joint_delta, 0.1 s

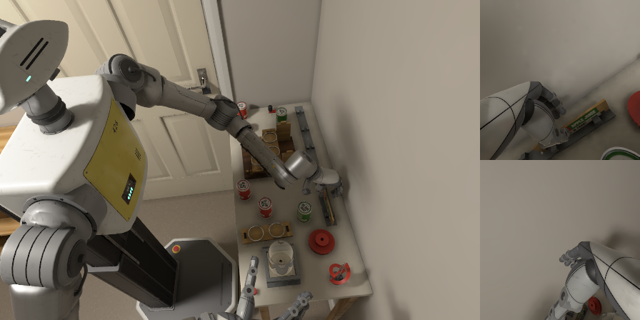R joints -13 35 20 136 -119 49 -83, 476 -257 1266, 54 84 1, 78 -49 -38, 104, tips 9 -10 133, 25 112 135, 7 113 135, -11 113 131. L joints 34 27 -59 78 8 -57 70, 692 156 869, 2 0 -100, -100 -7 -3, 27, tips 15 -29 134, 26 -73 135, 7 -73 135, -11 -43 71. Torso joints 925. Base. Camera 464 -420 1894, -8 60 -80, 99 0 -11

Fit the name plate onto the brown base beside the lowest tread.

R500500500499500500500500 L498497500495496505502501t500500500i500500500m500500500r500500501 B500500500
